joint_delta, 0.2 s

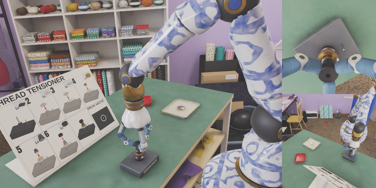R joints -32 18 -26 118 10 47 165, 440 63 79, -1 0 -100, -96 -26 1, 22, tips 0 -19 132, 15 9 132, -17 10 131. Torso joints 504. Base. Camera 125 623 565, 42 -81 -42, -90 -43 -7

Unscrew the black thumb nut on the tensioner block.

R499499500500499501501485t500512493i486491490m512492492 B500500500
